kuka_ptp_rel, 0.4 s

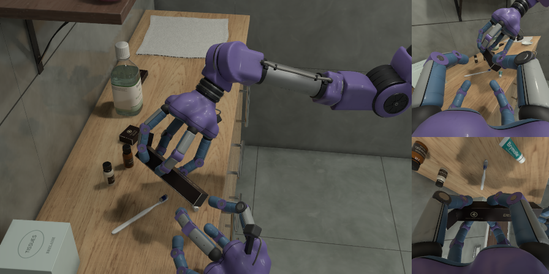R joints 29 1 82 47 -83 -63, 799 -174 130, 63 35 -70, -9 92 37, 53, tips 0 -38 178, 35 -1 178, -1 35 177, -34 1 178. L joints 26 0 61 113 -77 55, 739 17 136, 42 -91 -1, -73 -34 60, 80, tips 0 50 179, 50 0 179, 0 -50 179, -49 0 179. Camera 815 658 873, -11 -77 -63, -99 15 0

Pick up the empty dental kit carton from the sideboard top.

R: PTP_REL {A1 -1.55, A2 -2.28, A3 0.43, A4 -4.08, A5 8.30, A6 8.90}
R: GRIP(37.5)
L: GRIP(79.7)
